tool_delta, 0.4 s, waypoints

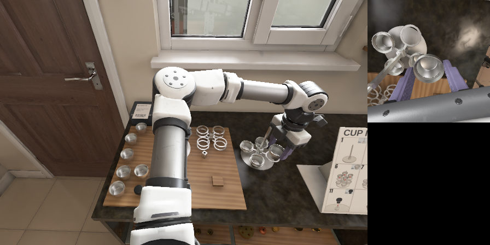R 330 490 387, 0 100 0, 29 0 -96, 52. Base. Head -15 43. Camera 636, 0 68 73, 100 0 0

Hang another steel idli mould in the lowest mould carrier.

R548468523501501500491 B500500500
